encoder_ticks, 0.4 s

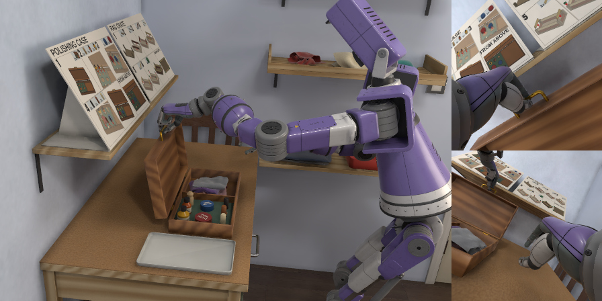R joints 27 26 -15 103 47 -17 -13, 568 -135 115, 63 37 -69, 67 20 72, 15, tips 15 26 124, 15 68 125, 6 44 75, -10 40 66. L joints 97 34 -68 75 19 -63 64, 743 232 280, 44 13 -89, -85 -26 -46, 0, tips 16 -41 123, 17 -52 124, 6 -45 63, -10 -43 56. Torso joints 463. Base. Camera 15 1474 826, 34 -85 -39, -92 -39 5
2352,2340,1883,3217,2579,1851,1900,15,15,26,124,15,68,125,6,44,75,-10,40,66,3147,2435,1277,2903,2267,1327,2772,0,16,-41,123,17,-52,124,6,-45,63,-10,-43,56,463,0,0,2048

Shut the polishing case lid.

2351,2342,1883,3217,2580,1852,1900,15,15,25,124,15,68,125,6,44,74,-10,40,66,3147,2440,1279,2922,2266,1315,2775,0,17,-54,118,19,-41,119,6,-45,63,-10,-42,56,463,0,0,2048
